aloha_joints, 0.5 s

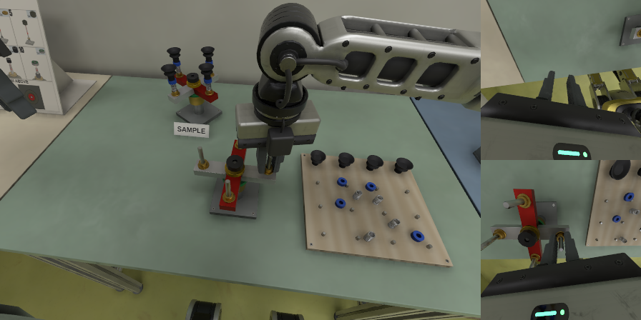R joints 87 19 -86 108 -91 94 -102, 361 -12 929, 0 0 -100, 20 -98 0, 15. L joints 100 80 -73 118 -75 112 20, 330 349 1052, 0 0 -100, -38 -93 0, 25. Torso joints 376. Base. Camera 115 9 1243, 62 7 -78, 12 -99 0
[1.737, 1.392, -1.274, 2.068, -1.312, 1.958, 0.344, 0.22, 1.524, 0.328, -1.493, 1.892, -1.593, 1.645, -1.787, 0.13, 0.376, 0.000, 0.000, 0.000]

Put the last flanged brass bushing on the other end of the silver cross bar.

[1.737, 1.392, -1.274, 2.068, -1.312, 1.958, 0.344, 0.22, 1.508, 0.330, -1.508, 1.893, -1.614, 1.630, -1.788, 0.00, 0.376, 0.000, 0.000, 0.000]
